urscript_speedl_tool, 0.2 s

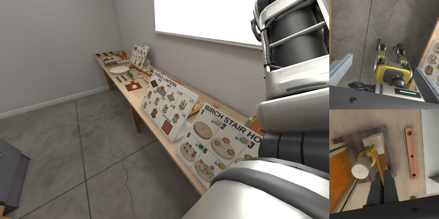R 446 383 318, 0 100 0, -82 0 -57, 3. L -277 -37 45, 0 100 0, 82 0 57, 110. Base. Head -35 40. Camera 1372, 0 64 77, 100 0 0

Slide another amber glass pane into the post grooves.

speedl(in_tool([0.000, -0.001, 0.011, 0.00, 0.00, 0.00]), a=5) # right
rq_move(255) # right
speedl(in_tool([0.000, 0.000, 0.000, 0.00, 0.00, 0.00]), a=5) # left
rq_move(0) # left
set_base([0.000, 0.000, 0.00])
set_head([0.00, 0.00])
